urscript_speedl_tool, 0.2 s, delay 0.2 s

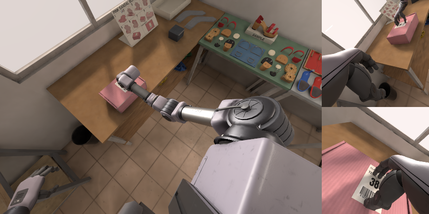R -272 739 462, -9 99 -6, -77 -3 64, 62, tips 16 8 124, 24 85 126, 5 85 124, -14 86 122, -36 85 110. L -455 575 -107, -9 99 12, 27 14 -95, 52, tips 15 -13 124, 23 -80 125, 5 -80 125, -14 -81 121, -35 -81 109. Base. Camera 1676, 0 93 36, 100 0 0

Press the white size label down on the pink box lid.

speedl(in_tool([0.004, 0.049, -0.035, 0.00, 0.00, 0.00]), a=5) # right
rq_move(88) # right
set_thumb([0.000, 0.000, 0.000]) # right
set_index([0.000, 0.000, 0.000]) # right
set_middle([0.000, 0.000, 0.000]) # right
set_ring([0.000, 0.000, 0.000]) # right
set_little([0.000, 0.000, 0.000]) # right
speedl(in_tool([0.000, 0.000, 0.000, 0.00, 0.00, 0.00]), a=5) # left
rq_move(117) # left
set_thumb([0.000, 0.000, 0.000]) # left
set_index([0.000, 0.000, 0.000]) # left
set_middle([0.000, 0.000, 0.000]) # left
set_ring([0.000, 0.000, 0.000]) # left
set_little([0.000, 0.000, 0.000]) # left
set_base([0.000, 0.000, 0.00])
